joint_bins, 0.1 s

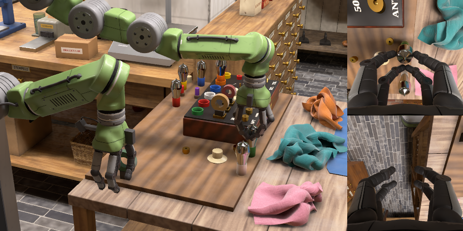R joints -2 -16 93 37 118 150 30, 503 -180 152, 0 0 -100, 0 100 0, 40, tips 18 -28 146, 18 28 146, -18 28 146, -18 -28 146. L joints 6 63 6 25 37 -114 -148, 706 262 100, 0 0 -100, 100 1 0, 35, tips 18 24 147, 18 -27 146, -18 -5 147, -18 7 147. Torso joints 744. Base. Camera 1036 -1121 821, -34 84 -43, 93 38 0

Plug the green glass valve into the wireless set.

128 128 128 128 128 128 128 81 128 128 128 128 128 128 128 128 128 128 128 128 128 128 128 128 128 128 128 32 127 117 121 128 142 115 128 140 113 128 116 113 128 128 128 128
